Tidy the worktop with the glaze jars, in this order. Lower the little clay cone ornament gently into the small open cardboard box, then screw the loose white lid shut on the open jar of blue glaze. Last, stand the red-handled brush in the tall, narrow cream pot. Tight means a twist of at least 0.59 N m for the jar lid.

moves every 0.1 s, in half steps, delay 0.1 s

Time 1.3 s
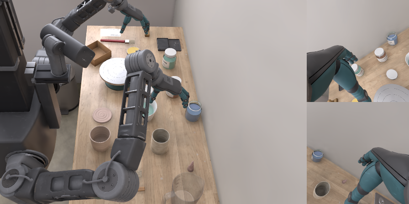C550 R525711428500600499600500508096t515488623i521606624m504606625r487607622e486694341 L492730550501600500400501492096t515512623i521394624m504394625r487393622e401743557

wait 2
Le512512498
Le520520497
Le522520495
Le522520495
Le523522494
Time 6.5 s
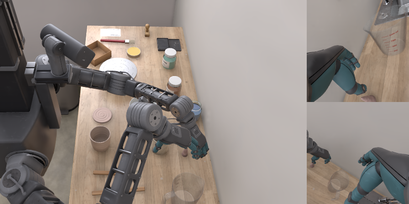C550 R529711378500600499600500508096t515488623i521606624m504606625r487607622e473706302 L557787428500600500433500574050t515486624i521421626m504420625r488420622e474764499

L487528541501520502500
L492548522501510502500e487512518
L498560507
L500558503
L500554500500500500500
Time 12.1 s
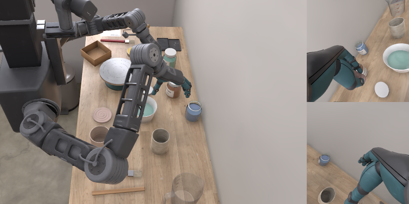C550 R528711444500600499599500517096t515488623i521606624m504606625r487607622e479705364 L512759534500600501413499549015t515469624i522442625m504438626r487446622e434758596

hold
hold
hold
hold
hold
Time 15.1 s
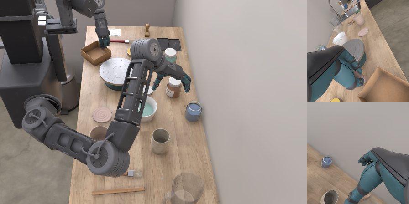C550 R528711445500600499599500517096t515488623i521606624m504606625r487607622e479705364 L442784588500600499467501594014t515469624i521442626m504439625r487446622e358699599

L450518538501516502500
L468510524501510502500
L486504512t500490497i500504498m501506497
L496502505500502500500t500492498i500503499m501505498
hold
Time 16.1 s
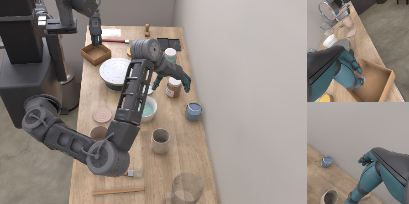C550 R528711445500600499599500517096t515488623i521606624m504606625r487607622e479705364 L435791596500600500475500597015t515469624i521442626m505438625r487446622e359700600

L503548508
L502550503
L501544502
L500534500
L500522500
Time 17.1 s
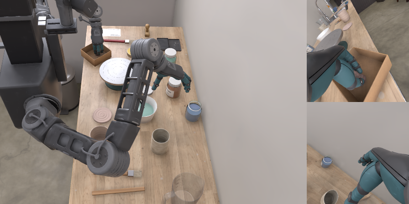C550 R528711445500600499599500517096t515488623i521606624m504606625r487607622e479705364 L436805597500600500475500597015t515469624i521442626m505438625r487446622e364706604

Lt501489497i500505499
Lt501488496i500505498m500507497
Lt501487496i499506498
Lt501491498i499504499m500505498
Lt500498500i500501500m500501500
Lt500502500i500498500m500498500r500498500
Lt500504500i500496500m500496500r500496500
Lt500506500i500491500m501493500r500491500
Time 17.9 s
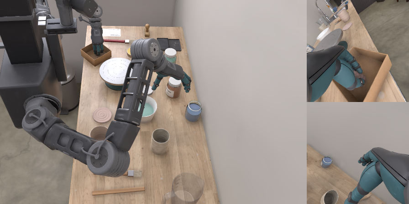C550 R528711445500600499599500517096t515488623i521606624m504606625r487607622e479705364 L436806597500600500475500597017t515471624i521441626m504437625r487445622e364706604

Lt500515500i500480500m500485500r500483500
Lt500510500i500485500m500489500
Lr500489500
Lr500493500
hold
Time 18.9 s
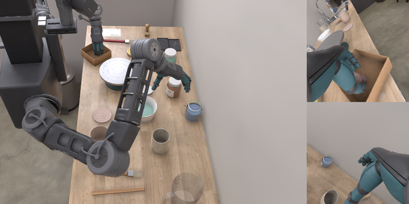C550 R528711445500600499599500517096t515488623i521606624m504606625r487607622e479705364 L436800597500600500475500597046t515484624i521423626m504423625r487423622e361704602

L500432500
L498428501e481472479
L498440501
L500460500
L502480499
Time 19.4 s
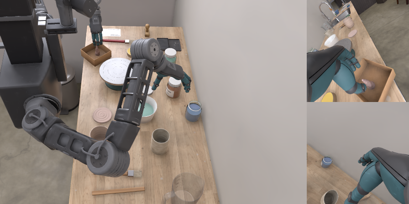C550 R528711445500600499599500517096t515488623i521606624m504606625r487607622e479705364 L436784597500600500475500597046t515484624i521423626m504423625r487423622e357698598

hold
hold
R501510502503506498500 L517498489500496500500t500502500i500498500m500498500r500497500
R503522505508512494500 L537496476500492500500t500514500i500486500m500486500r500486500
R506536508512518490500 L558492461500490500500t500519500i500481500m500481500r500482500
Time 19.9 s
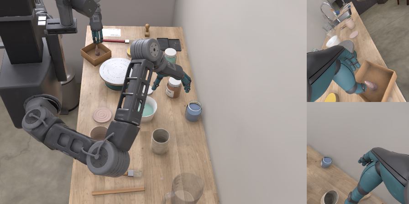C550 R528713446501600501599499514096t515488623i521606624m504606625r487607622e479707364 L438782595500600500473500596049t515485624i521421626m504422625r487421622e358699599

R507544510516522487500 L572490453502488499500r500485499
R507550510517526486500 L580488447500484500500
R507552510517528486500 L583486445500484500500
R508554512517528486500 L585486444500484500500r500499500e553530530
R508554512519528485500 L587486443502484499500
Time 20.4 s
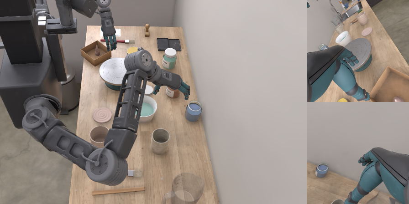C550 R530725449515598514599486490096t515488623i521606624m504606625r487607622e478713360 L459779582500600500461500592084t515503624i521404626m504404625r487403621e370706606

R508554512519528485500 L588486444500482500500
R508554512517528486500 L586486445499482498500
R507554514517528486500 L586486445501482497500
R506554513519528485500 L586486445502482499500
R508554512519528485500 L586490441500480500500
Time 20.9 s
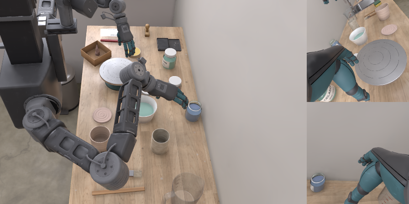C550 R533739453533591524590477462096t515488623i521606624m504606625r487607622e481720362 L482775567500600500447500585085t515503624i521404626m504404625r487403621e390732613

R508554512519528485500 L583492438499476498500
R507554514517528486500e522524529 L576496433502472499500
R505554516517528486500e521510532 L566502433502466499500
R506550513517526486500e518502531 L552508434500464500500e564534477
R505544511517522489500e516498528 L539512439499464498500
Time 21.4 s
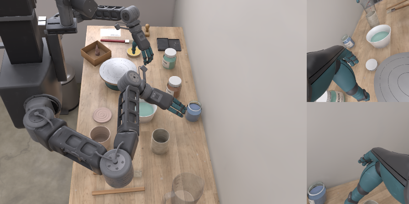C550 R535754457552581527573474437096t515488623i521606624m504606625r487607622e486725370 L503774549500600500427500569085t515503624i521404626m504404625r487403621e414754607

R504534509512518492500e515500526 L529516445501462497500
R502524506508512494500e509498518 L521520448502462499500
R501512502505506497500 L517520453500464500500
L513522455500464500500
L511526462500462500500
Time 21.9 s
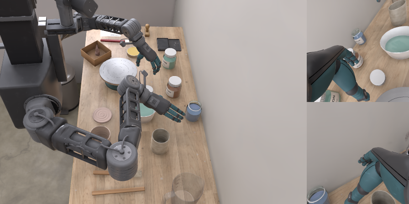C550 R537760458560575527563476426096t515488623i521606624m504606625r487607622e488724374 L509779535499600500409499540085t515503624i521404626m504404625r487403621e425761601

L510532467499462498500
L508538476499464498500
L506542484500464500500
L503546493500466500500
L501544497502470499500
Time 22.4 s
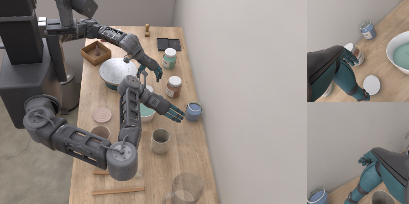C550 R537760458560575527563476427096t515488623i521606624m504606625r487607622e488724374 L512788528500600500400500507085t515503624i521404626m504404625r487403621e429768595

L499536498502478499500
L500524500500486500500
L501512502500492500500
hold
hold
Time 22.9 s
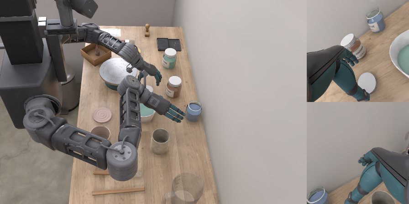C550 R536760458560575527564476427096t515488623i521606624m504606625r487607622e488724374 L512795528500600500400500492085t515503624i521404626m504404625r487403621e430771593

hold
hold
L497516499
L496534498
L496548498
L497550499
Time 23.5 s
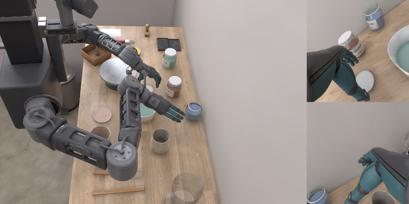C550 R536760458560575527564476427096t515488623i521606624m504606625r487607622e488724374 L511802527500600500400500492085t515503624i521404626m504404625r487403621e427773593

L498540501
L498528501
L500520500
L500516500
hold
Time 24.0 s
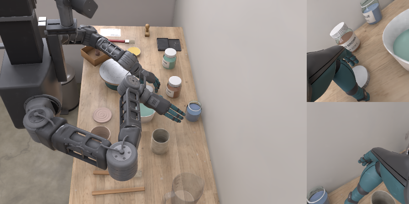C550 R537760458560575527564476427096t515488623i521606624m504606625r487607622e488724374 L511809528500600500400500492085t515503624i521404626m504404625r487403621e425775592

L502502499
hold
hold
Rt500501500r500498500 Lt500493500i500505500m500506500r500506500
Rt500507502i500496501m500498500 Lt500487500i500511500m500512500r500513500
Rt500502501i500498501 Lt500488500i500511500m500512500r500512500
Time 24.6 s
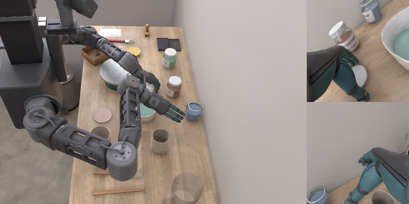C550 R536760458560575527564476427096t515489623i521605624m504606625r487605622e488724374 L511810527500600500400500492078t515499624i521407626m504407625r487407621e425775592

Rm500498500 Lt500488500i500510500m500512500r500512500
Lt500490500i500511500m500505500r500505500
Rt500499500 Lt500493500i500502500m500502500
Lt501475497i499509499m500507499
Lt503459490i499518497m500512497
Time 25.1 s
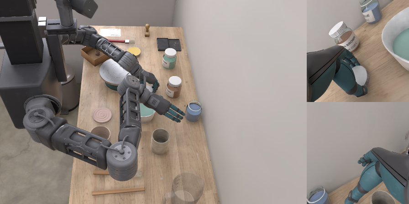C550 R537760458560575527564476427096t515490624i521604625m504604625r488605622e488724374 L511810527500600500400500492058t515490625i521418626m504416626r487419621e425775592

L498498501t504457487i499523495m500515496
L498486501t504456485i499527494m500520495r500503500
Re501488504 L500472500t503457486r501507499
L501456502
L502446499t503459487i500526495
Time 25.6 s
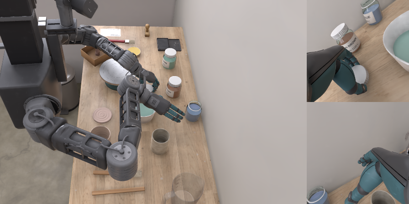C550 R536760458560575527563476427096t515490624i521604625m504604625r488605622e488723374 L511805528500600500400500492055t516486624i520418625m503416625r487420621e426773592

L505430497500494500500t502462489i500523496m502517497r500505500
L513412491500486500500t501465491i500520497m502516497
L526410485500478500500t500468492i499518497m501515497r500504500
L537420480498468501500t500470493i499517497m500514497e580480454
L544434476499464503500t499471494i499516498m500514498
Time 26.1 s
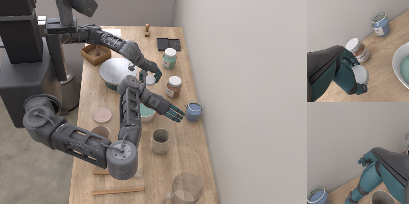C550 R537760458560575527564476427096t515490624i521604625m504604625r488605622e488723374 L515785526501600500402500479055t516487624i521419625m504416625r487421622e440769586

L550444474501464502500i500516498
L557452470502464499500t500469493
L560460468502462499500
L565468464500462500500t501466492i499517497m501514497
R501500502500502500500 L568474462500464500500t501464491i499519497m501515497r501504499e559460425
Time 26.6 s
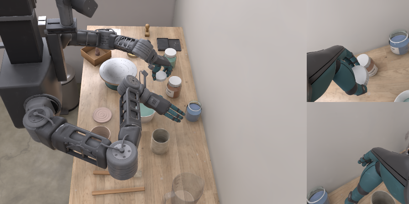C550 R536760458560575527563476427096t515490624i521604625m504604625r488605622e488723374 L530771518500600500415500447056t515488624i521419625m504416626r487421622e460762567

R503506512503506498500e509488521 L570478461502464499500e555444430
R505512523507512493500e516482539 L573480461502464499500e549434429
R510518534512518490500e523486559 L574480463500464500500e545426423
R511524543517524489500e526492576 L573480461500464500500e535418419
R510526548517528486500e525492589 L568482465501466497500e526422413
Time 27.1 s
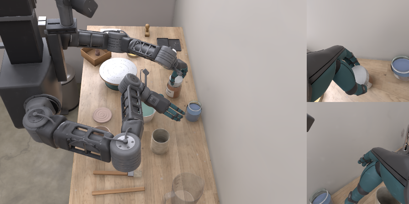C550 R539763464567570525554478419096t515490624i521604625m504604625r488605622e493720386 L550765508499600500438499421055t515488624i521419625m504416626r487421621e473743545

R511526550517528486500e520490595 L560484468501472497500e518430407
R513528552517528486500e514492594 L546490475500478500500e505442417
R513528552519528485500e508494595 L532494483500484500500e501452437
R514528553519528485500e502496597 L517498493
R514528553519528485500e496500599 L504500499499498498500
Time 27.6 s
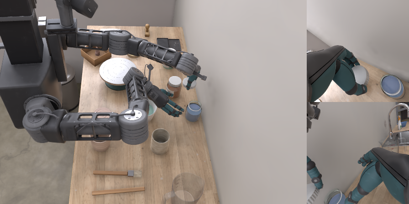C550 R543770477582556516528487405096t515490624i521604625m504604625r488605622e496718413 L562762501499600500457500410055t515488624i521419625m504416626r487421621e475729526

R513526549517526486500e491508592
R511522543515524490500e489512577
R509518532512518492500e490516557
R505512523508512494500
hold
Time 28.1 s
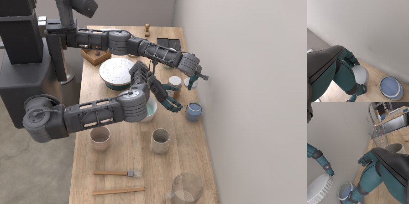C550 R546775488589545505506499400096t515490624i521604625m504604625r488605622e494722431 L562762501500600500457500410055t515488624i521419625m504416626r487421621e475729526

hold
R502500499500500500500
Lt500464491r500504500
hold
R502502499
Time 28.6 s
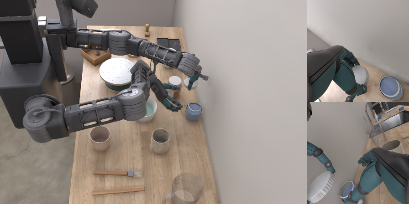C550 R546775489590544504504500400096t515490624i521604625m504604625r488605622e494722432 L562762501500600500457500410055t515488624i521419625m504416626r487421621e475729526

R517514501
R535526503
R547538505e500544507
R549542506e499562503 Le502500499
R544546502e497562507
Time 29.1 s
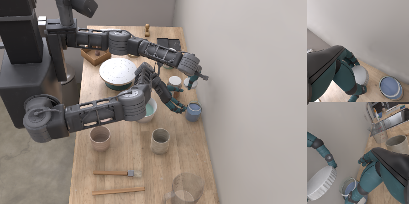C550 R556783489590544504504500400096t515490624i521604625m504604625r488605622e493731434 L562762501500600500457500410055t514488624i521419625m504416626r487421622e475729526

R537544502e494554506
R532544501e493552507 Lt501465492i500518498m501515497
R532544501e490552507
R532544501e487548509
R532542501e486546514
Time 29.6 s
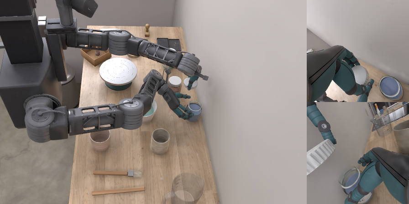C550 R564794490590544504504500400096t515490624i521604625m504604625r488605622e491745436 L562762501500600500457500410055t514488624i522419626m504416626r487421622e475729526

R527538501e484540515
R522532500e486530514
R513518501 Lt502466492i499517497
hold
hold
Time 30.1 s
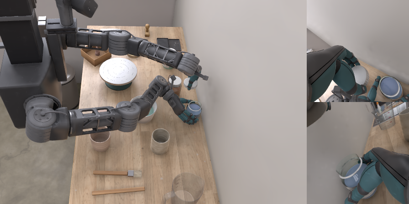C550 R570801490590544504504500400096t515490624i521604625m504604625r488605622e488752440 L562762501500600500457500410055t514488624i522419626m504416626r487421622e475729526

hold
Rt500508501i500494501m500494500r500494500
Rt500514501i500487501m500488500r500488500
Rt500513500i500488500m500488500r500488500
Rt500510499i500491499m500488500r500488500
Rt500510499i500491499m500488500r500488500
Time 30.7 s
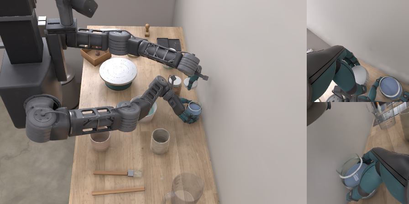C550 R570801490590544504505500400073t515504625i521590626m504592625r488592622e488751439 L562762501500600500457500410055t514488624i522420626m504416626r487421622e475729526

Rt500502500i500489500m500492500r500501500
Rt500513500i500497500m500500499r500499500
Rt502533497i500490500m500497499r500498500
Rt503549489i499481498m500491498r500494500
Rt504549487i499475497m500486498r500493500
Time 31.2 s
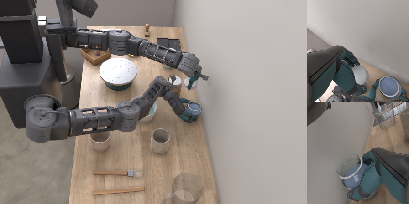C550 R570801490590544504505500400066t515507624i521588625m504589625r487590622e488751440 L562762501500600500457500410055t514488624i522420626m504416626r487421622e475729526

Ri499472496m500484498 Lt503466492i498517497
R492498503m501483498r501492500
R486494507502502499500t502546487
R479494512
R475494517500502500500 L500500500
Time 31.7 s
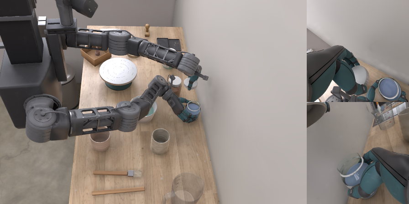C550 R568801491590544504504500400065t516509624i520588625m504589625r487591622e488751440 L562762501500600500457500410055t515488624i520419625m504417626r487422622e475729526

R472496519500504500500 L494508494
R471496517 L485518488e500504519
R476500514500502500500 L480526487e499504524
R485504510 L478526485e500502522
R490506507500502500500 L481524486e500506514
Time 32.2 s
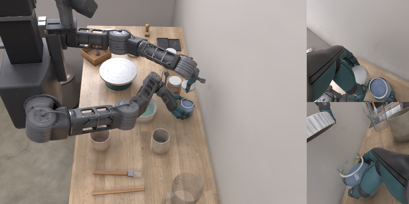C550 R560801495590544502502500400065t516509624i520588625m504589625r487591622e486752443 L559766499500600500457500410055t515488624i520419625m504417626r487422622e476730530

R492506506 L485516491e501502512
L492510496
hold
R497504499
L499500498t501465492
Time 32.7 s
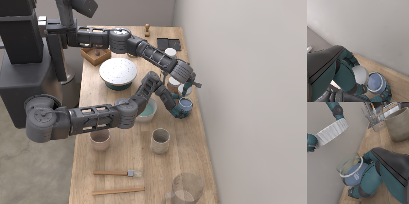C550 R559801496590543501501500400065t516509624i521588625m504589625r488591622e486753444 L557769497500600500457500410055t515488624i520419625m504417626r487422622e476731532

hold
hold
L499500498
hold
hold
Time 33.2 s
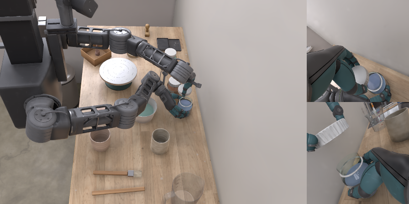C550 R559801496590544501501500400065t516509624i521588625m504589625r488591622e486753444 L556769497500600500457500410055t515488624i520419625m504417626r487422622e476731532

Rt501547487 L499500498
hold
hold
L508520497e502498489
L516540495e501498480
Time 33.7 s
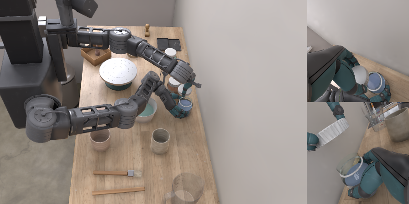C550 R559801496590544501501500400065t516509624i521588625m504589625r488591622e486753444 L557770496500600500457499410055t515488624i520419625m504417626r487422622e476731531

L520548494502500499500e498504475
L518546495t500465492r501504499e498506475
L509542496e499510484
L504532499e500510493
L500518500
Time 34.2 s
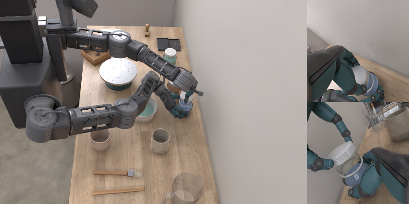C550 R559801496590544501501500400065t515509624i521588625m504589625r488591622e486752444 L560781496500600500457500410055t515488624i520419625m504417626r487421621e475732526

L499506498
hold
hold
L497502495509500496500
L494502492518500491500
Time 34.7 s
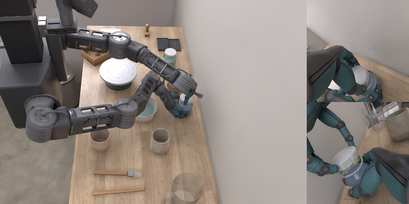C550 R559801496590544501501500400065t515509624i521588625m504589625r488591622e486753444 L561783496500600501457501410055t515488624i520419625m504417626r487421621e475733525

L495504489514500493500
L498506497
L501506504
L503504508
L503504505495500503500
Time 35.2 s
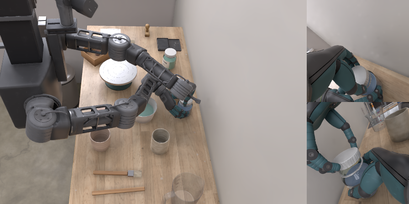C550 R559801496590544501501500400065t515509624i521588625m504589625r488591622e486753444 L560784495504599509458510410055t515488624i520419625m504417626r487421621e475734524

L502506503489500505500
L501506502487500506500
L501508502489500505500
L500508500492500503500
L499510498
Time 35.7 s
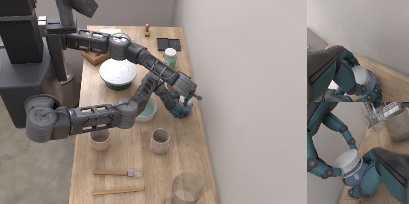C550 R559801496590544501501500400065t515509624i521588625m504589625r488591622e486753444 L561786496500600501457501410055t514488624i520420625m504417626r487421621e475734526

L499506498
hold
hold
L499506498500514500500
L498504497500530500500
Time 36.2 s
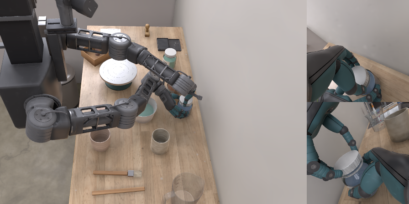C550 R559801496590544501501500400065t515509624i521588625m504589625r488591622e486753444 L561786495500600500454501411055t513488624i520420625m504417625r487421621e475735527

L499504498498546501500
L498504497498556501500
L498504497498562501500e493498577
L498506497500564500500
L498504497500566500500
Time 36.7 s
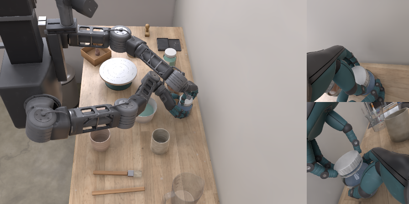C550 R559801496590544501501500400065t515509624i521588625m504589625r488591622e486753444 L560786495500600500420500440055t513488624i520420625m504417625r487421621e474735545

L497504499498566501500t503464492i500516498r500504500
L497504499498564501500e484504559
L497506499500564500500
L497506499500566500500
L497506499498566501500e487504538
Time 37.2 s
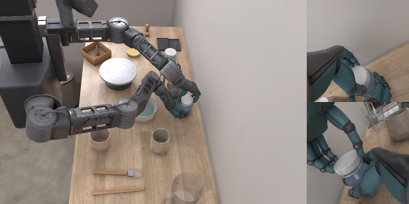C550 R559801496590544501501500400065t515509624i521588625m504589625r488591622e486752444 L559786494500600501400500495055t514489624i521420625m504417625r487422621e471736559

L497506499498564501500
L496506501497564499500
L496506501497566499500
L496506501500566500500t502465492m501513497
L497506499500566500500
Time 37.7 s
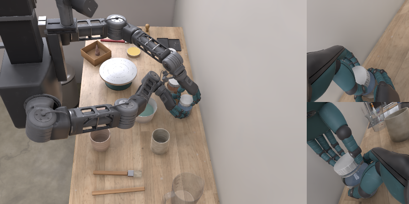C550 R559801496590544501501500400065t515509624i521588625m504589625r488591622e486752444 L558786494500600500414500552055t515489624i521420625m504417625r487422621e468739565

L497506499498566501500
L496506501498566501500
L496504501497566499500
L496504501497566499500
L497504499498564501500
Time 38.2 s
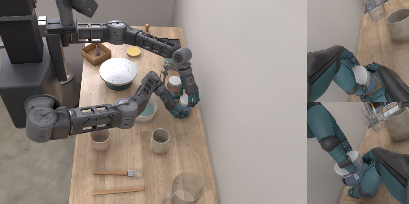C550 R559801496590544501501500400065t515509624i521588625m504589625r488591622e486752444 L557786495500600500458500591055t516489624i521420625m504418625r487423621e471742557

L499504498500552500500
L498504497500538500500
L496504498498522501500t499465492
L498504497
hold
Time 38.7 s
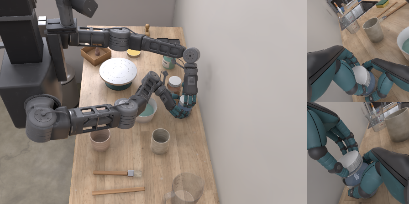C550 R559801496590544501501500400065t515509624i521588625m504589625r488591622e486752444 L557787496500600500492500600055t516489624i521420625m504418625r487423621e474740546

hold
Lt499482498i500508499m500507499r500502500
Lt501500500i500501500m500501500r500501500
Lt500502500i500498500m500498500r500498500
Lt500503500i500495500m500495500r500495500
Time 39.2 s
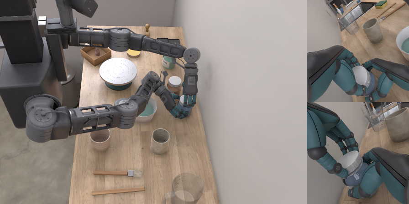C550 R559801496590544501501500400065t515509624i521588625m504589625r488591622e486752444 L557787496500600500492500600058t516492624i522420625m504418625r487423621e474740545

Lt499508500i500489500m500489500r500487500
Lt499508500m500492500r500488500
Lt499505500m500497500
Lt500499500i499499500
hold
